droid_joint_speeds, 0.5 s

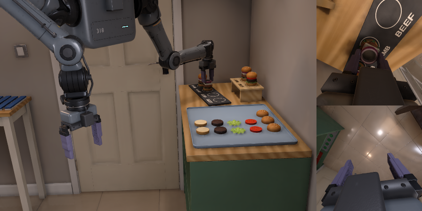R joints -46 123 10 122 -44 0 138, 352 -401 1045, 0 0 -100, 0 -100 0, 94. L joints -1 24 82 73 28 -98 -133, 49 769 938, 0 0 -100, -38 -92 0, 47. Torso joints 584. Base. Camera 1095 -907 1460, -62 71 -33, 76 64 -6

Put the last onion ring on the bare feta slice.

[0.00, 0.00, 0.00, 0.00, 0.00, 0.00, 0.00, 0.00, 0.01, 0.01, 0.01, -0.03, -0.01, 0.02, 0.00, 0.27, 0.000, 0.000, 0.000, 0.000]
